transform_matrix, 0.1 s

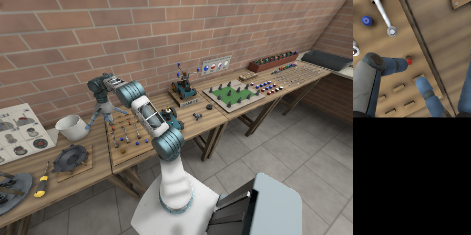R 673 -64 961, 2 19 -98, 99 -12 -1, 26, tips 0 -23 158, 124 0 138, 0 22 157, -124 0 138. Base. Head -54 46. Camera -12 99 1559, 40 -56 -72, -81 -59 0
matrix: 0.115 0.993 0.015 0.673 0.975 -0.116 0.187 -0.064 0.188 -0.007 -0.982 0.961; gripper: 0.026; thumb: 0.000 -0.023 0.158; index: 0.124 0.000 0.138; middle: 0.000 0.022 0.157; ring: -0.124 0.000 0.138
base: 0.000 0.000 0.000
head: -0.946 0.810

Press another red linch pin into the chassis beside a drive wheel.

matrix: 0.114 0.993 0.021 0.673 0.975 -0.116 0.189 -0.065 0.190 -0.001 -0.982 0.956; thumb: 0.000 -0.023 0.157; ring: -0.124 0.000 0.139
